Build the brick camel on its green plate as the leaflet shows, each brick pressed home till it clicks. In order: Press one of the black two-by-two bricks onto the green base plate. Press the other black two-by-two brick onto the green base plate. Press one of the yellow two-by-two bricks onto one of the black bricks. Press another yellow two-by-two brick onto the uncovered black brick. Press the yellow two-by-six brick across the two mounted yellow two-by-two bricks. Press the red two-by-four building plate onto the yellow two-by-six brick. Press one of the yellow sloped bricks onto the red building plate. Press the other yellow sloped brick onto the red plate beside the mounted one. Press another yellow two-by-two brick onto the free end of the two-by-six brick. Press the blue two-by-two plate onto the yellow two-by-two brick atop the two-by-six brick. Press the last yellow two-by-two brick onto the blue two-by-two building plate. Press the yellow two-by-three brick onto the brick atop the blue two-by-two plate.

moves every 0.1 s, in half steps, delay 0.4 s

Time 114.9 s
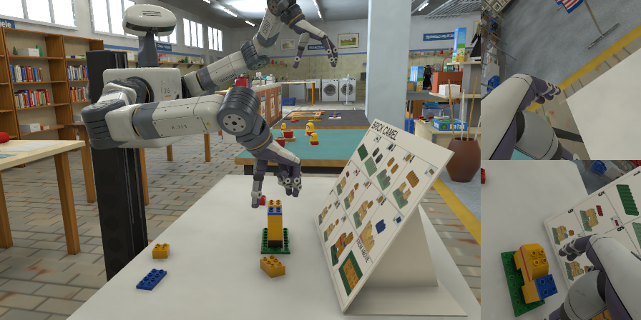C512 R511562451500600500578500562087t515495624i524596626m506599625r490540566l478539560e421521465 L555491564500600500403500526096t515512623i521394624m504394625r487393622l472396602e512479644

R386522494500536500500t500505500i500495500m500495500
R388528494500536500500t500503500i500497500m500495500
R386532494500536500500t500499500i500499500m500499500e389440535
R387534492500536500500t500506500i500498500m500497500r500500499l500500499e402444541
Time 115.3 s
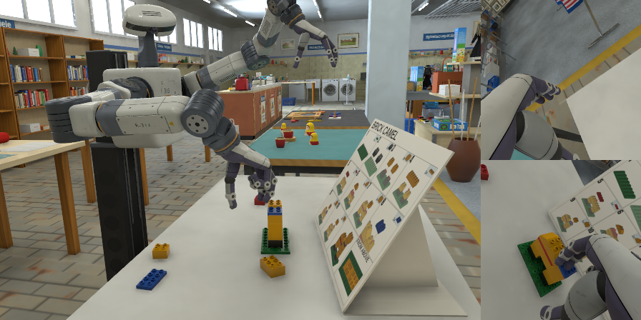C512 R494563450500600500588500547056t515510624i524580625m506583625r490540566l478539560e402517464 L555491564500600500403500526096t515512623i521394624m504394625r487393622l472396602e512479644

R391534493501536498500t500503500i500499500r500500501l501500500
R397532493502534501500t500507499i500496499m500496499r500500499l500500499
R413526494500528500500t500499500i501500500m501500500r500500501l500499500
R438520496500520500500i500501500m500501500
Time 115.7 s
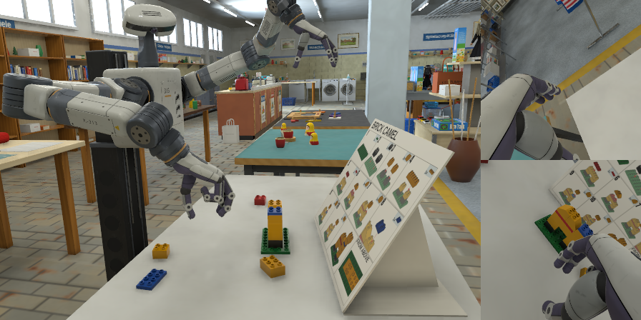C512 R471569449500600500597500523048t515515624i524577625m506578625r490540566l478539560e377505469 L555491564500600500403500526096t515512623i521394624m504394625r487393622l472396602e512479644

R463512498500512500500
Rt500499500
hold
hold
